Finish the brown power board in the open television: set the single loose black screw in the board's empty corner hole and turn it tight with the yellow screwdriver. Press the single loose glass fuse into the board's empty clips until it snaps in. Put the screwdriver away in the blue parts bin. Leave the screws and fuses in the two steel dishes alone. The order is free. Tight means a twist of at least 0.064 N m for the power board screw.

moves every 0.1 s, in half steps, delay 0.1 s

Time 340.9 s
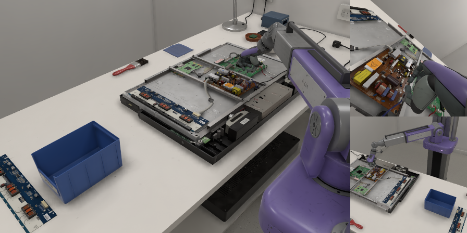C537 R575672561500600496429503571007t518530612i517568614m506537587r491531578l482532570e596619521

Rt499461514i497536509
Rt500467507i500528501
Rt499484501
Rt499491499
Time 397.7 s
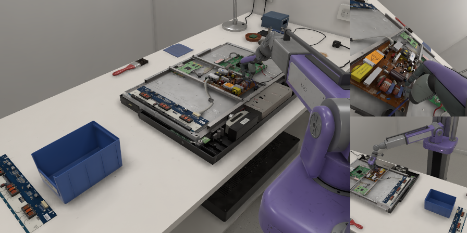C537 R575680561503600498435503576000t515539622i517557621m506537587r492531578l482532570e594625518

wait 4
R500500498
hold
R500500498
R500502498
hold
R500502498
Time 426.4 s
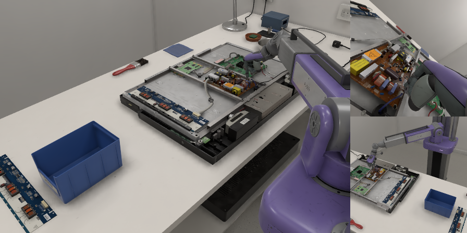C537 R578679563495600504429494570000t522546580i518550619m506536587r492531578l480532571e601626520

R502510500
R500506500
R500504498
R500500498
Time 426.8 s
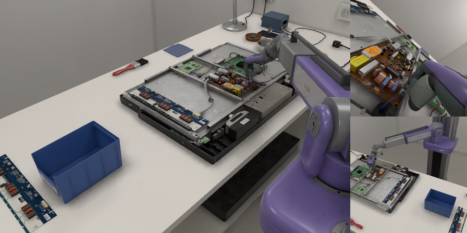C537 R579681564495600505429493570000t522546580i518550619m506536587r492531578l480532571e602628520

hold
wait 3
R500500498
R500502498
hold
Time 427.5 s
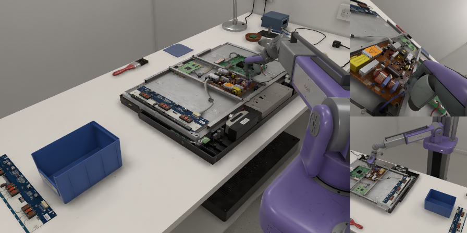C537 R579681564495600505429493570000t522546580i518550619m506536587r492531578l480532571e602628520

R502500500
R502500500
R500502500
R500502498
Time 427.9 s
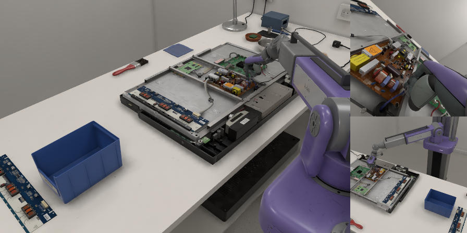C537 R579681564495600505429493570000t522546580i518550619m506536587r492531578l480532571e602629520

hold
R500498500
R500498500
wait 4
R500500498
R499500496
hold
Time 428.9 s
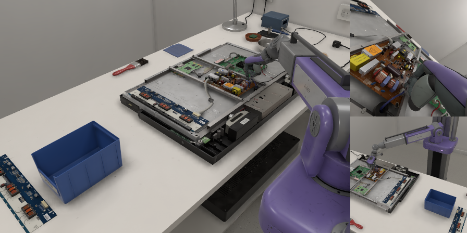C537 R579681564495600505429493570000t522545580i518550619m506536587r492531578l480532571e602629520

R497498497
Ri500499500
hold
R500500498
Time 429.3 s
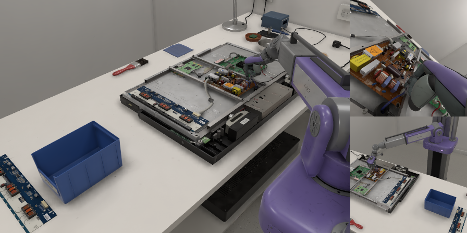C537 R578681563495600505429493570000t522545580i518550619m506536587r492531578l480532571e602629519

hold
R497498497
hold
hold
R500500498
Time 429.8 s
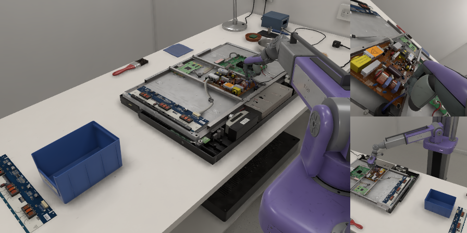C537 R578681563495600505429493570000t522545580i518550619m506536587r492531578l480532571e601629519

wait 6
R497498497
hold
hold
R500500498
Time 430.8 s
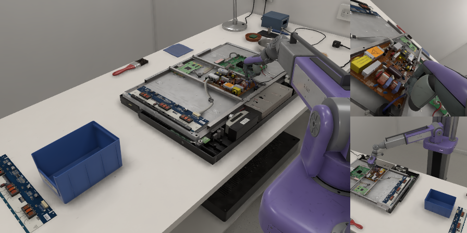C537 R578681562495600505429493570000t522545580i518550619m506536587r492531578l480532571e601628519

hold
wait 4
R500498498
R500494498
R500490498
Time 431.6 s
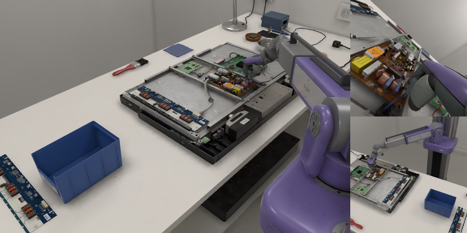C537 R578681562495600505429493570000t522545580i518550619m506536587r492531578l480532571e601628518

R500488498
R500486498
R500486498
R500486498
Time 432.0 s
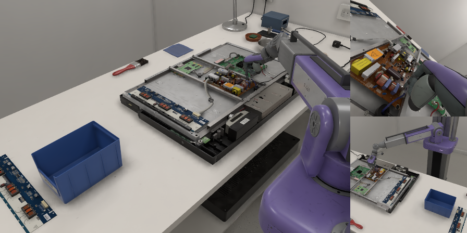C537 R578678562495600505429493570000t522545580i518550619m506536587r492531578l480532571e601626518

R500488498
R500490498
R500492500
hold
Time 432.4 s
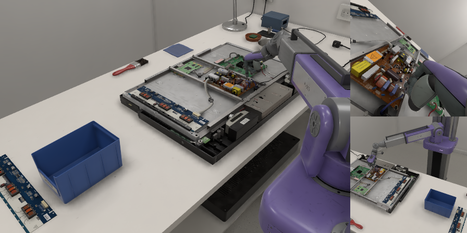C537 R578676562495600505429493570000t522545580i518550619m506536587r492531578l480532571e601624518

hold
R500498498
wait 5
R500500500
R502504500
R502508502
